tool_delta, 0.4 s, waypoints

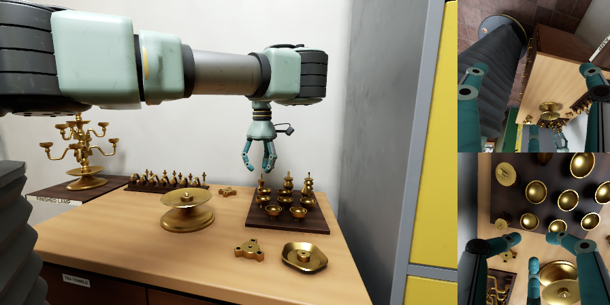R 101 173 685, -1 100 0, -49 -1 -87, 44, tips 0 -30 146, 26 15 146, -26 15 146. L -634 46 475, 31 95 0, -46 15 87, 142, tips 0 82 147, 71 -41 147, -71 -41 147. Base. Camera 1198, 0 18 98, 100 2 0

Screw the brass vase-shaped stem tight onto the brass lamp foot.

R567410510501501465500t500501500i500500500m500500500 L500500500 B500500500
